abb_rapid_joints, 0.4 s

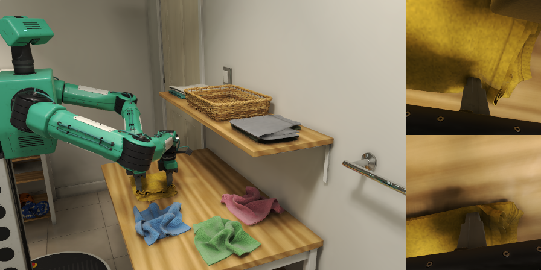R joints 70 40 -90 101 71 -80 -117, 557 -182 23, 0 0 -100, -1 -100 0, 0. L joints 76 -6 -104 89 77 -77 98, 424 -176 23, -1 0 -100, 0 -100 0, 0. Torso joints 604. Base. Camera 192 -1525 679, 35 89 -30, 93 -37 -2
T_ROB_R: MoveAbsJ [69.6,40.5,-90.1,101.4,71.4,-80.0,-117.1], vmax, fine, tool0;
T_ROB_R: g_MoveTo 0.0;
T_ROB_L: MoveAbsJ [76.5,-6.4,-103.9,88.6,76.7,-77.5,98.2], vmax, fine, tool0;
T_ROB_L: g_MoveTo 0.0;
Set_torso [604.4];
Set_base [0.0,0.0,0.0];

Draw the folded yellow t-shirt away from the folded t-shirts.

T_ROB_R: MoveAbsJ [69.3,40.3,-90.3,101.0,71.2,-79.7,-117.2], vmax, fine, tool0;
T_ROB_R: g_MoveTo 0.2;
T_ROB_L: MoveAbsJ [76.1,-6.5,-104.1,88.3,76.5,-77.2,98.0], vmax, fine, tool0;
Set_base [-0.1,0.0,0.0];
